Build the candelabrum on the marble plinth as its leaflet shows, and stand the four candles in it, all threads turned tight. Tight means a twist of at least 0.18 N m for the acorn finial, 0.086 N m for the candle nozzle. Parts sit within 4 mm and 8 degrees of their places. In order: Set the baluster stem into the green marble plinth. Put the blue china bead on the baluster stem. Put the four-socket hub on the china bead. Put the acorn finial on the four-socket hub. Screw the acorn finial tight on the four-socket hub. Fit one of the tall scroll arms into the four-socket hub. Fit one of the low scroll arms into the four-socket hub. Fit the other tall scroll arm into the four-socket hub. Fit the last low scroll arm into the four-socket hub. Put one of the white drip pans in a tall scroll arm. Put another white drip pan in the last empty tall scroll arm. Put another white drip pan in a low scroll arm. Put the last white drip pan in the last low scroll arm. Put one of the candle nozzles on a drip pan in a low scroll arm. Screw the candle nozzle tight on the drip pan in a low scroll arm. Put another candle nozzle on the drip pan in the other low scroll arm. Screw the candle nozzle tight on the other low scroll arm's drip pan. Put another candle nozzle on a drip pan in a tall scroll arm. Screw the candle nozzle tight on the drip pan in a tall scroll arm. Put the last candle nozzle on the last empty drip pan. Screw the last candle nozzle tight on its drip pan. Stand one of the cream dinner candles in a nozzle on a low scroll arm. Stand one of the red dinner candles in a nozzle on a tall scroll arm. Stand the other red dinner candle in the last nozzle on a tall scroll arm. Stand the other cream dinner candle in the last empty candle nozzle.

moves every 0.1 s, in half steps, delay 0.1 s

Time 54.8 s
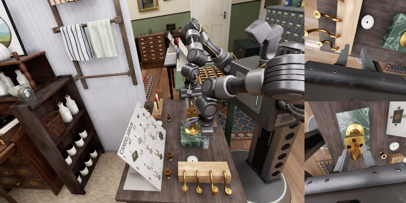C531 R537638455500600500400500492035e552543513 L541650392500600500511500599031e581553350

R500500500500374500500
R502500500500374500500
R502500500500374500500e518486493
R500500500500372500500
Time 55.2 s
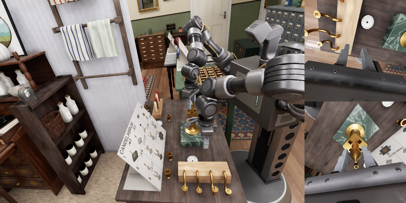C531 R538638455500600500434500425035e555540512 L541650392500600500511500599031e581553350

R500500500500386500500
R500500500500406500500
R500500502500438500478
R500500502500470500500
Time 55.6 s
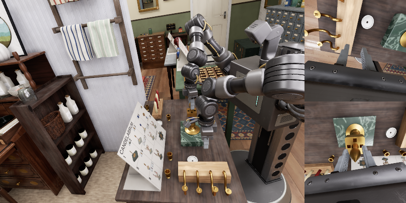C531 R537638455500600500512500401035e557538510 L541650392500600500511500599031e581553350

hold
hold
R502500500500518500500e503498496
R500500500500548500500
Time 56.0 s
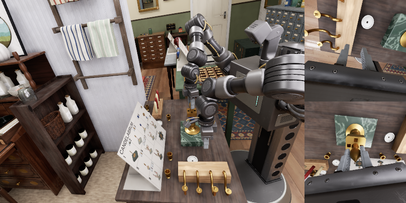C531 R537638455500600500519500402025e558538510 L541650392500600500511500599031e581553350

R502500500500582500500
R500500500500608500500
R500500500500620498500e486512508
R502500500500626500500
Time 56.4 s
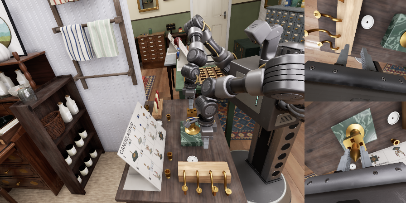C531 R537638455500600500461500408025e556539511 L541650392500600500511500599031e581553350

R502500500500626500500
R500500500500628500500
R502500500500628500500e484512507
R500500500500628500500
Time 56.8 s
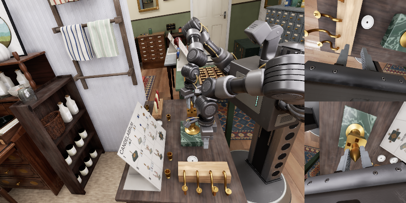C531 R537638455500600500408500461025e553542513 L541650392500600500511500599031e581553350

R500500500498628500500
R500500500498628500500e484512507
R500500500500628500500
R502500500500626500500
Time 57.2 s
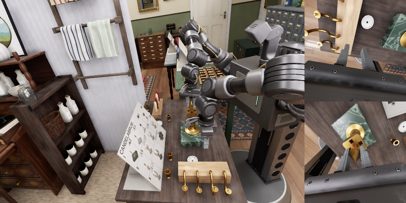C531 R537638455500600500417500555025e550544514 L541650392500600500511500599031e581553350

R502500500500628500500
R500500500500626500500e489512506
R500500500500628500500
R500500500500628500500
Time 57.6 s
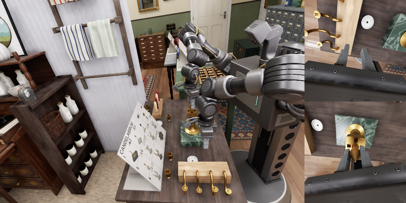C531 R537638455500600500489500599025e547547515 L541650392500600500511500599031e581553350

R500500500500628500500e487512506
R500500500500628500500
R500500500500628500500
R500500500498628500500e489514506
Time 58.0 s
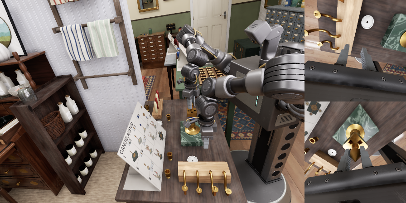C531 R537638455500600500570500571025e544550515 L541650392500600500511500599031e581553350

R500500500498626500500
R500500500500628500500
R500500500500628500500e489512502
R500500500500628500500
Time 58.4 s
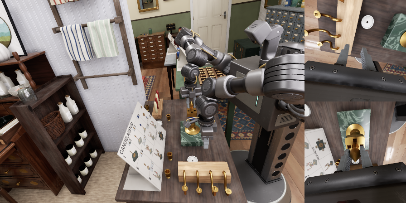C531 R537639455500600500600500492025e542553516 L541650392500600500511500599031e581553350

R500500500500616500500
R500500500500596500500
R500500500500562500500
R500500500500530500500
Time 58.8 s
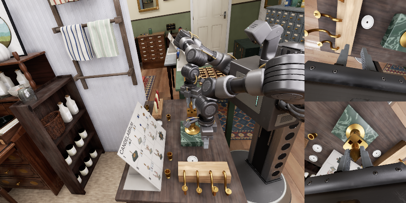C531 R537639455500600500572500431025e540555516 L541650392500600500511500599031e581553350

hold
hold
R500500500500500500510
hold
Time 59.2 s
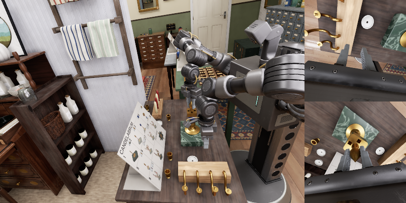C531 R537639455500600500562500422025e539556516 L541650392500600500511500599031e581553350

hold
hold
R502498500500494500500
R502498500500468500500e508490501
R500500500500436500500
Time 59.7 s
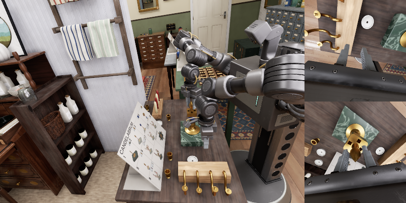C531 R537639455500600500563500423035e539556516 L541650392500600500511500599031e581553350

R500500500500404500500
R500500500500384500500e510486500
R500500502500374500500
R502500500500374500500
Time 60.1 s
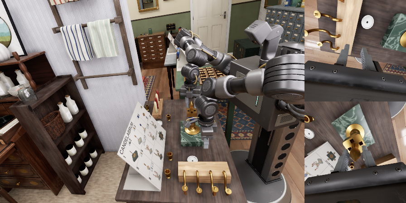C531 R537639455500600500596500471035e541554516 L541650392500600500511500599031e581553350

R502498500500372500500e513484498
R500498500500374500500
R500500500500372500500
R500500500500372500500e514486499
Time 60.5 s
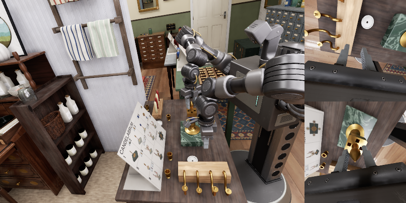C531 R538638455500600500584500554035e543551516 L541650392500600500511500599031e581553350

R500500500500372500500
R500500500500374500500
R500500500500372500500e515484497
R500500500498372500500
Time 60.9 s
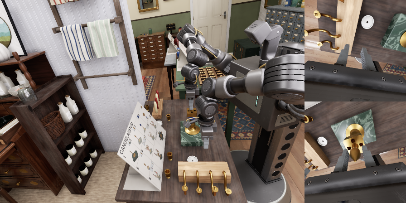C531 R538639455500600500522500597035e546548515 L541650392500600500511500599031e581553350

R500500500498372500500
R500498500500372500500e515484497
R500498502500372502500
R502500500500374502500
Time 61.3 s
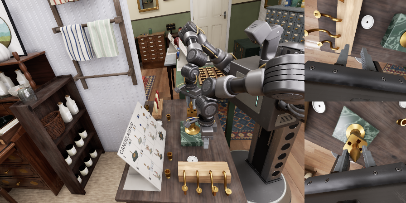C531 R537639455500600500431500572035e548545514 L541650392500600500511500599031e581553350

R500500500500374500500e515486495
R500500500500372500500
R500500500500372500500
R500500500500372500500e518486493
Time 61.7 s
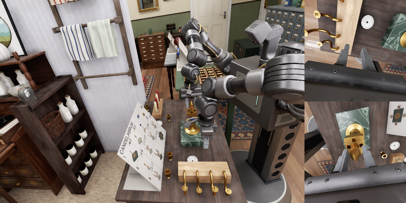C531 R537639455500600500400500494035e552542513 L541650392500600500511500599031e581553350

R500500500500372500500
R500498500500374500500
R502500500500372500500e518486491
R500500500500376500500
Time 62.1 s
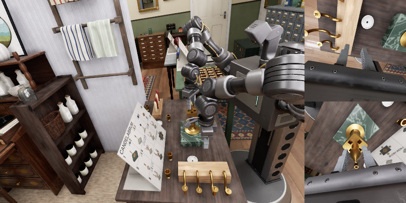C531 R538638455500600500442500419035e555540512 L541650392500600500511500599031e581553350

R500500500500394500500
R500498500500420500478
R500500502500454500500
hold
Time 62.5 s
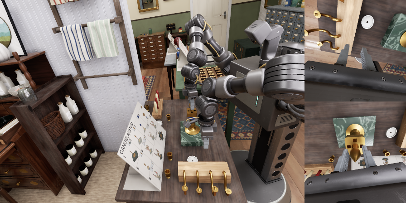C531 R538639455500600500511500401035e557538510 L541650392500600500511500599031e581553350

hold
R502500500500506500500
R502500500500532500500
R502500500500564500500e496504501
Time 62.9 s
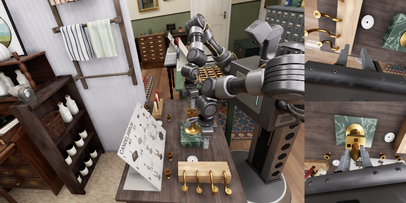C531 R537638455500600500518500402025e558538510 L541650392500600500511500599031e581553350

R502500500500596500500
R502500500500616500500
R502500500500626498500
R502500500500628498500e485510505
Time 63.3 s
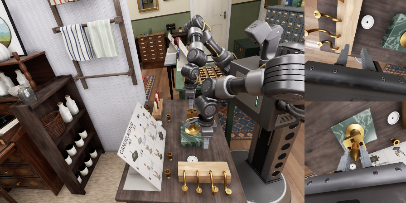C531 R537638455500600500461500408025e556539511 L541650392500600500511500599031e581553350

R502500500500628500500
R502500500500628500500
R500500500500626500500
R500500500500628500500e484514507
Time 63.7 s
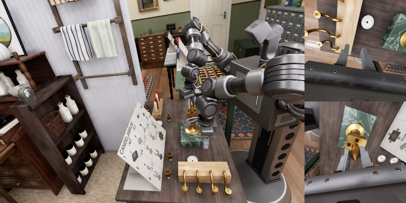C531 R537639455500600500404500471025e552542513 L541650392500600500511500599031e581553350

R500500500500628500500
R500500500500628500500e487512506
R500500500500628500500
R500500500500628500500
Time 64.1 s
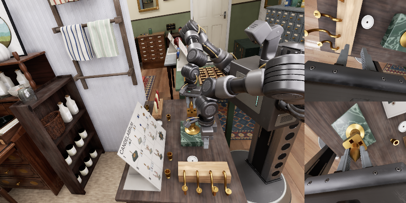C531 R537639455500600500417500556025e549545514 L541650392500600500511500599031e581553350

R500500500500628500500e487512506
R500500500500628500500
R500500500500628500500
R500500500500626500500e489514506
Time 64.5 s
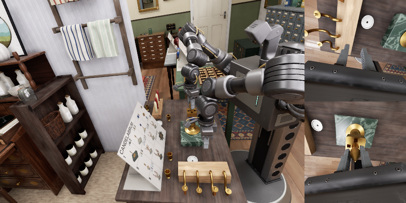C531 R537639455500600500490500600025e546547515 L541650392500600500511500599031e581553350

R500500500500626500500
R500500500500628500500
R500500500500628500500e487512504
R500500500500626500500
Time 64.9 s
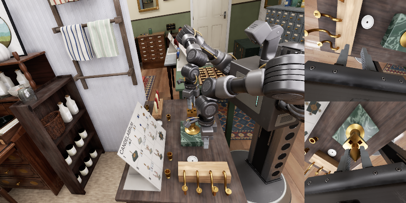C531 R537639455500600500570500571025e544551515 L541650392500600500511500599031e581553350

R500500500500628500500
R500500500500628500500e489512504
R500500500500628500500
R500500500500624500500
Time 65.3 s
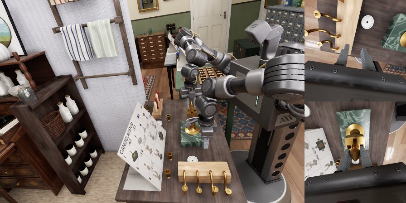C531 R537639455500600500600500491025e541553516 L541650392500600500511500599031e581553350

R500500500500606500500e493510503
R500500500500580500500
R502500500500546500500
hold
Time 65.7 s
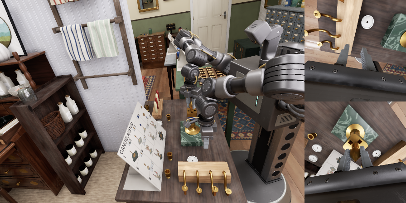C531 R537639455500600500569500427025e540555516 L541650392500600500511500599031e581553350

R500500500500504500500
hold
hold
R500500500500500500510
hold
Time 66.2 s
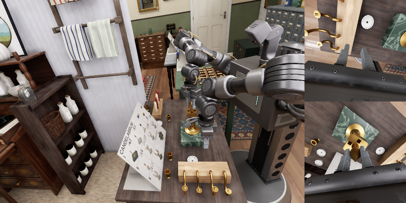C531 R537639455500600500562500422025e539556516 L541650392500600500511500599031e581553350

hold
hold
R502500500500482500500
R502500500500452500500
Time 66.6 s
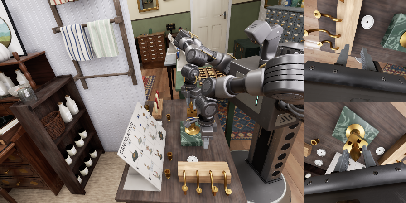C531 R537639455500600500562500422035e539556516 L541650392500600500511500599031e581553350

R500500500500420500500
R500500500500396500500e510486500
R500500500500382500500
R500498502500374500500
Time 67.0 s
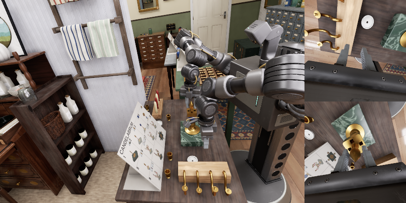C531 R537639455500600500595500469035e540554516 L541650392500600500511500599031e581553350

R500500502500374500500e513486498
R500500500500376500500
R502500500500374502500
R502498500500376500500e513484498
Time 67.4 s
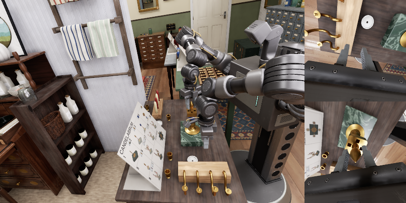C531 R537639455500600500585500552035e543551516 L541650392500600500511500599031e581553350

R500498500500386500500
R500500500500406500500
R500502500500438500478
R500500500500470500500
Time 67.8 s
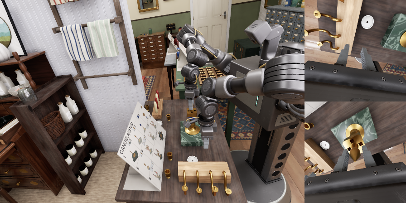C531 R538639455500600500529500596035e545549515 L541650392500600500511500599031e581553350

hold
hold
hold
hold
R500500500500516500500
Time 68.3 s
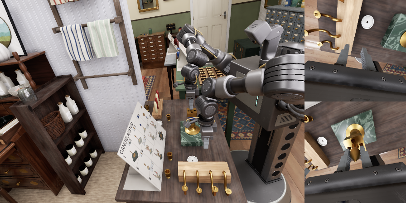C531 R538639455500600500522500598025e545549515 L541650392500600500511500599031e581553350

R500500500500544500500e500500502
R500500500500574500500
R500500500500596500500
R500500500500610500500
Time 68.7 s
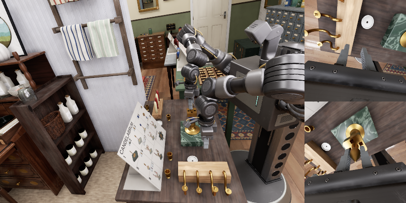C531 R538639455500600500540500592025e545549515 L541650392500600500511500599031e581553350

R500500500500616500500e491510504
R500500500500606500500
R500500500500586500500
R500500502500566500500
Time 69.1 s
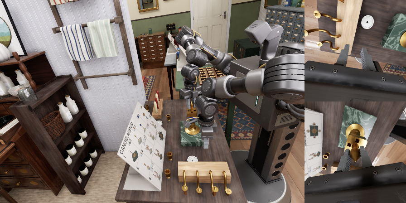C531 R537639455500600500595500532025e543552516 L541650392500600500511500599031e581553350

R500500502500550500500
R500500502500540500500
R500500500500538500500
R500500500500538500500
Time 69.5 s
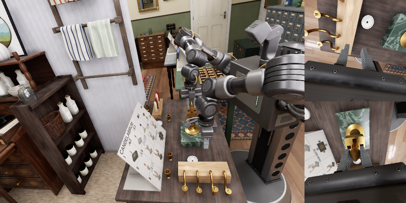C531 R537639455500600500600500497025e541553516 L541650392500600500511500599031e581553350

R500500500500538500500e500498500
R500500500500536500500
R502500500500536500500
R502498502500530500500
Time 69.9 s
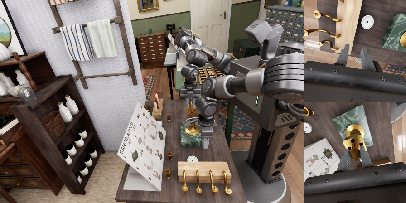C531 R537639455500600500595500469025e541554516 L541650392500600500511500599031e581553350

hold
R500498500500506500500
hold
hold
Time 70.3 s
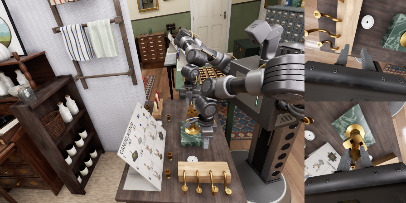C531 R538639455500600500591500458025e540554516 L541650392500600500511500599031e581553350

hold
hold
R500498500
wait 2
R500496500500510500500
R500496500500520500500
R500498500500526500500
R500498500500524500500
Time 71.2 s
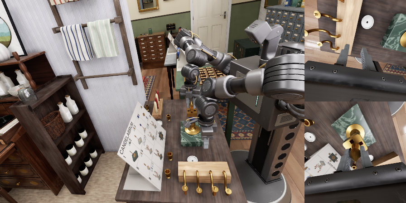C531 R538639455500600500588500453025e540554516 L541650392500600500511500599031e581553350

R500498500500516500500
hold
hold
R500498500500512500500
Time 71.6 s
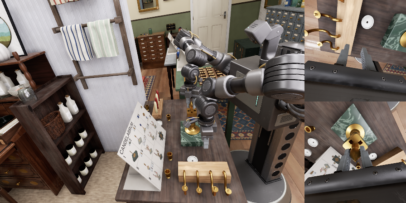C531 R537639455500600500582500443025e540555516 L541650392500600500511500599031e581553350

R500498500500520500500
R500498500500518500500
hold
hold
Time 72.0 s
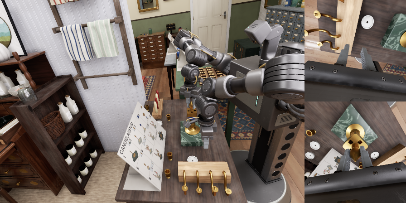C531 R537639455500600500577500436025e539555516 L541650392500600500511500599031e581553350

R500498500500502500512
hold
hold
hold
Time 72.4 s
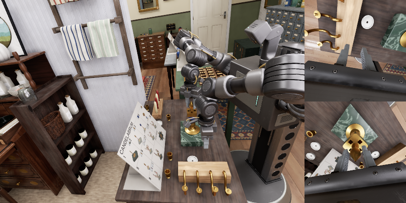C531 R537639455500600500576500435037e540555516 L541650392500600500511500599031e581553350

R502496500 L500500500500502500500
R502482500 L501502494500510500500
R500460500 L500506488500524500500
R500436500e537456507 L502510480500540500500e498520479
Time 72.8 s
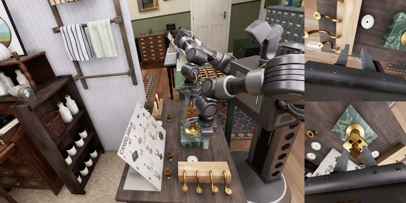C531 R537636455500600500576500435037e540554516 L541651391500600500516500599031e581553350

R499422506500500500539e557438511 L502514476500554500500e497524473
R486432530500498500500e551448530 L504518468500566500500
R471456560500496500500e529474552 L502520466500574500500e503520472
R453488591500494500500e507498574 L500522465498578500500e502528468
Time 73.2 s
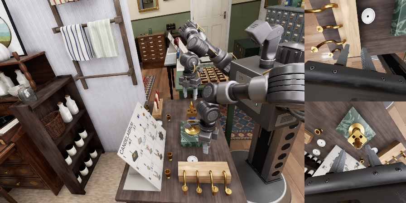C531 R537624457500600500576500436051e549545519 L542653387500600500547500588031e581557346

R443512609500492500500e498512587 L500522467498578500500
R442528615500492500500e505510584 L500522465500576500500e504526468
R447534612502492500500e510510577 L503522464500576500500e504530466
R447540608502492500500e505518572 L503522462500578500500
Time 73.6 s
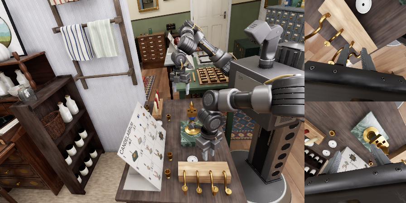C531 R526625477500600499580499439076e550546536 L542658380500600500585500553031e582562340

R448550606502492500500e495532570 L503524464500576500500e505528471
R446558606500492500500e485548572 L502528470500568500500e502536470
R448562602500492502500 L500532476500556500500e498536475
R452560593502494502500 L501534484498534500500
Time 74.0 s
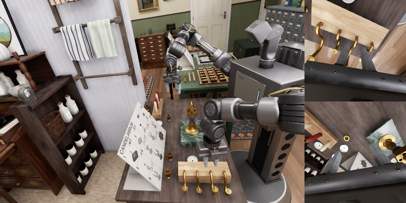C531 R514636501501600499583499445076e549552550 L542664372500600500600500499031e583568333

R461552578502494502500 L501532494
R471538560 L502522498500502500500
R481526539500496500500 L500510500
R490512519
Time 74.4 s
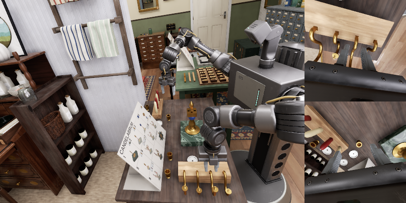C531 R507645515500600500585500448076e547560560 L542669371500600500599500489031e582573331

hold
hold
hold
hold
L502510500
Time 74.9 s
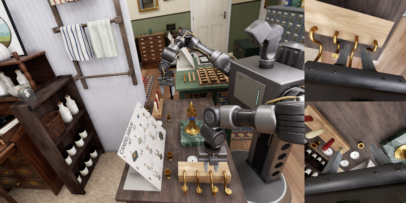C531 R506646517500600500586500449076e547561561 L542669371500600500599500489031e581573331

L502522500
L502534500
L500538500
L500536500
